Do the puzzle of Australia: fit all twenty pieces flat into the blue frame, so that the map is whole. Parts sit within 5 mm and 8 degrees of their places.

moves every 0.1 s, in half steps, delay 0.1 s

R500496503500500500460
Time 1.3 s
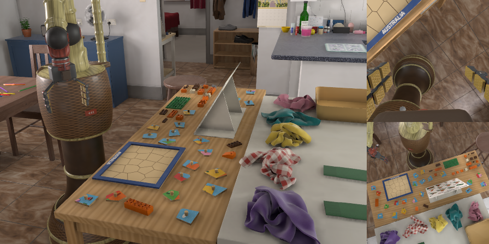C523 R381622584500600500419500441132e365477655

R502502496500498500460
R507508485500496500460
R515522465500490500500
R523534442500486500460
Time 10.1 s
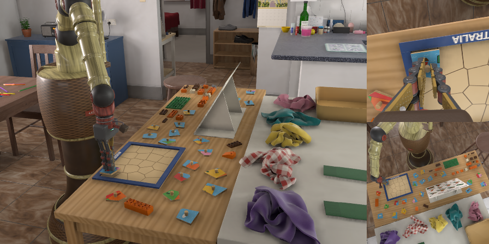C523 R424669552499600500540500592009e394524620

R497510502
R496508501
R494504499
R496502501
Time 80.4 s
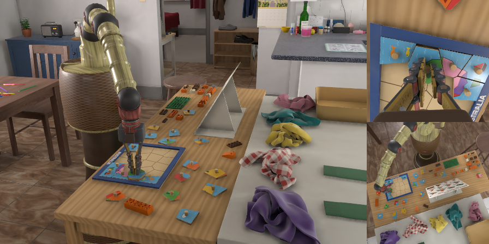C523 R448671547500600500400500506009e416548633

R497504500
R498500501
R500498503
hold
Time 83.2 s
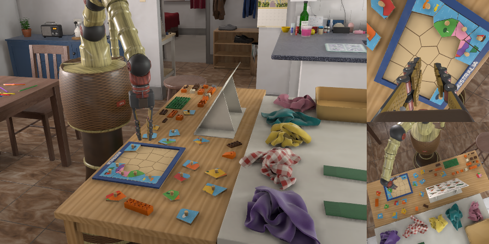C523 R457646574500600499404500473025e420514650

R549496639503460500500
R551496638503460500500
R551496638502460499500
R552498637502460499500
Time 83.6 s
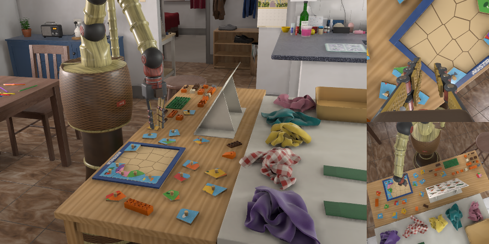C523 R467646602500600499415499447025e425504665

R552498637503460500500
R554498636503460500500
R556498635502460499500
R556498635502460499500
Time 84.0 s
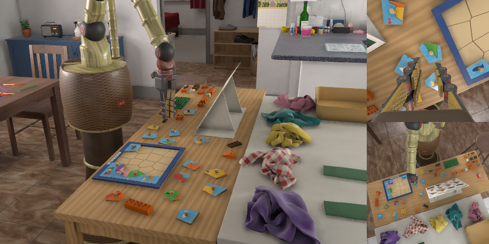C523 R478646629500600499433499425025e431497679

R557496633502460499500
R557496633503458500500
R558498631503458500500
R559498629502460499500
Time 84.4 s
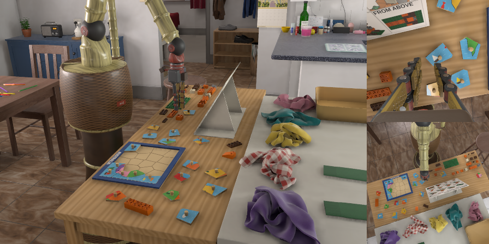C523 R490646657499600499457499410025e437494693

R560498631503460498500
R560496631503460498500
R560496631503460500500
R562496630503460500500
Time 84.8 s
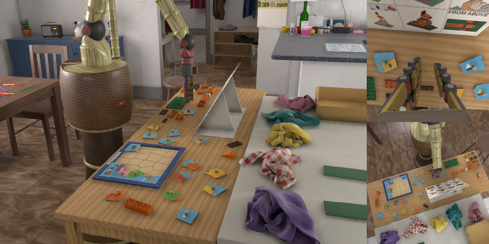C523 R502646683500600499485499401025e444493707

R564498629502460499500
R565496628503460498500
R564498629503460498500
R566496629503460498500
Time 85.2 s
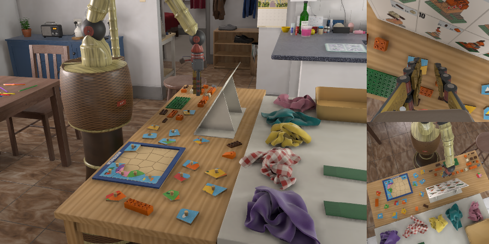C523 R515646709499600499513499401025e451495722

R567498627502460499500
R570496627502460499500
R567498627503460500500
R570496627504460499500
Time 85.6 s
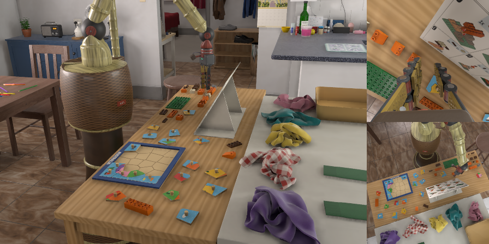C523 R529647735499600499540499408025e457500735

R569498625502460499500
R571496626502460499500
R573496625502460499500
R572500623503460498500
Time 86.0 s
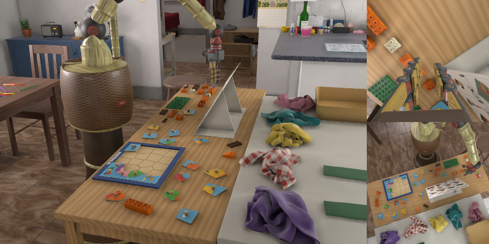C523 R543647761499600499564500423025e465509749

R571508621503460498500
R570526620503460498500
R569546615500460497500
R559562598500462497500
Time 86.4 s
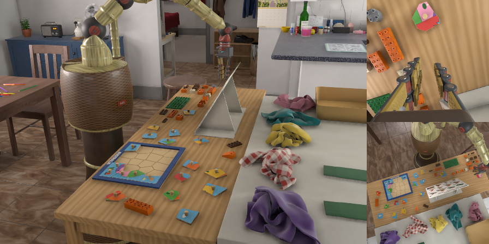C523 R558649786499600500583501444025e473524762

R548566579503466498500
R531554551503476498500
R518538529502484496500
R506516513
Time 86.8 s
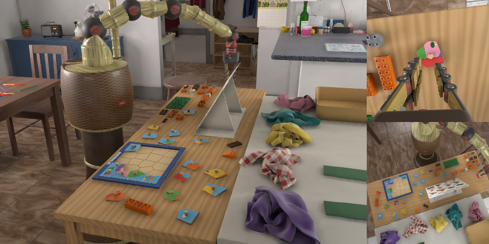C523 R569662804498600499594501465025e479548771

hold
hold
hold
hold
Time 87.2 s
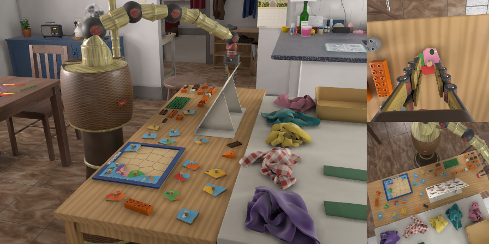C523 R570664805500600500595500469025e479551772

hold
R496496498
R495494496
hold
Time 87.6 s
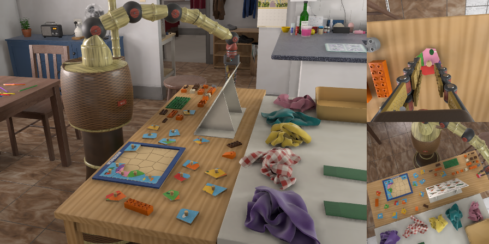C523 R570665805500600500595500468025e479551772

hold
hold
R498514497
R499530496
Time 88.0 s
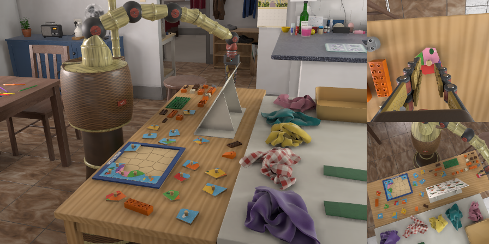C523 R570665805500600500595500468025e479551772

R498540497
R499532498500500500475
R497518500
R494506499
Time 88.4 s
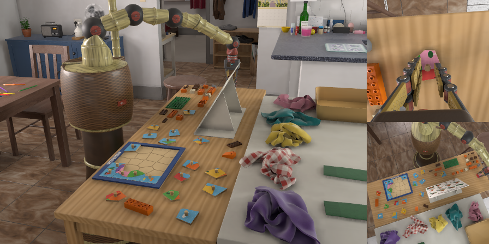C523 R571673804499600500595501468025e481558772

hold
R494496499
hold
hold
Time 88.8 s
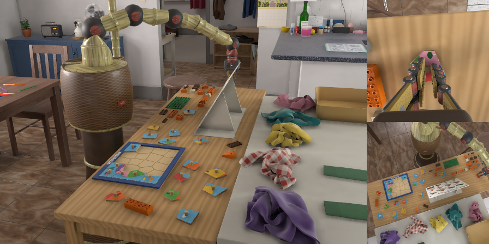C523 R571673805500600500595500468010e481559772

hold
hold
hold
R493494497
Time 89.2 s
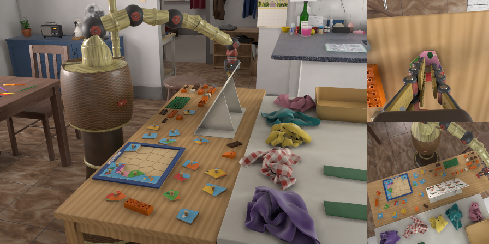C523 R571673805500600500595500468009e481559772

hold
hold
hold
R494470499
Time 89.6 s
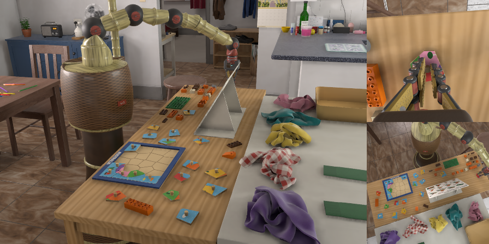C523 R571673804500600500595500468009e481559772

R494444499
R490414492502504499500
R476410480500512500500
R462428463500522500500
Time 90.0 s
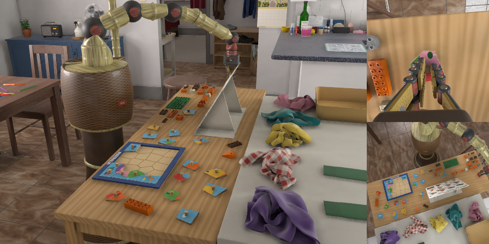C523 R570662803500600500594500467009e479550771

R446458445500532503500
R429486423500540503500
R420492407498544501500
R410494397498544501500
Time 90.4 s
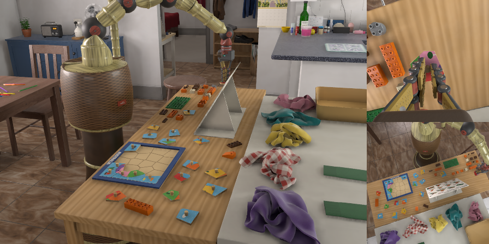C523 R559655791500600500584500445009e474530766

R410494392500544503500
R413494390500544503500
R418496387498544501500
R419496385498544501500
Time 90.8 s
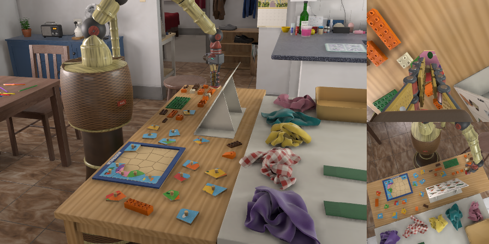C523 R541655769500600501563500422009e467514754

R421496384498544501500
R424496382498544501500
R426496381498546501500
R428496380500546503500
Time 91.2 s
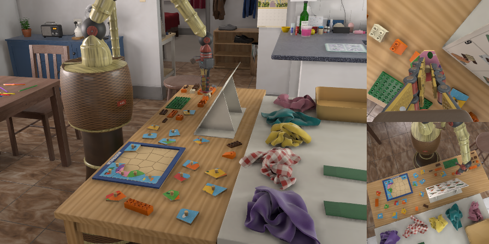C523 R526655745501600501535500406009e460505742

R432496379498544501500
R434496378498544501500
R435496377498544501500
R436496374498544501500
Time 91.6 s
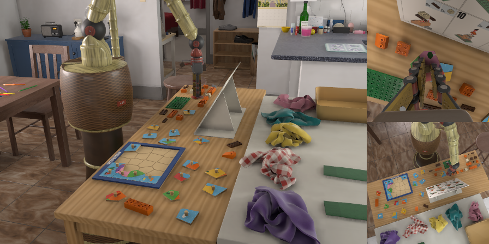C523 R512655720500600501504501400009e454499728

R439496374498544501500
R440496373498544501500
R442498372497544502500
R442496372497544502500
